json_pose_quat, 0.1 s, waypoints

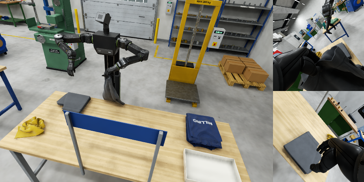R 459 -220 315, -17 -3 -99, 97 17 -17, 44, tips 13 11 104, 18 67 105, 3 67 105, -11 68 102, -23 69 92. L 530 192 401, 8 -23 -97, -33 91 -24, 4, tips 13 -35 103, 17 -51 105, 3 -51 105, -11 -46 102, -23 -47 92. Base. Camera 1716 659 1155, -80 -13 -58, -21 98 7
{"right": {"position": [0.459, -0.220, 0.315], "rotation": [0.054, -0.641, -0.762, 0.067], "gripper": 0.044, "thumb": [0.013, 0.011, 0.104], "index": [0.018, 0.067, 0.105], "middle": [0.003, 0.067, 0.105], "ring": [-0.011, 0.068, 0.102], "little": [-0.023, 0.069, 0.092]}, "left": {"position": [0.530, 0.192, 0.401], "rotation": [0.020, -0.173, 0.977, -0.119], "gripper": 0.004, "thumb": [0.013, -0.035, 0.103], "index": [0.017, -0.051, 0.105], "middle": [0.003, -0.051, 0.105], "ring": [-0.011, -0.046, 0.102], "little": [-0.023, -0.047, 0.092]}, "base": [0.000, 0.000, 0.000]}

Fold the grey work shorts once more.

{"right": {"position": [0.459, -0.220, 0.322], "rotation": [0.050, -0.643, -0.762, 0.064], "index": [0.018, 0.068, 0.105], "little": [-0.023, 0.070, 0.092]}, "left": {"position": [0.529, 0.192, 0.410], "gripper": 0.000, "thumb": [0.015, -0.050, 0.096], "index": [0.017, -0.039, 0.101], "middle": [0.004, -0.046, 0.103]}}
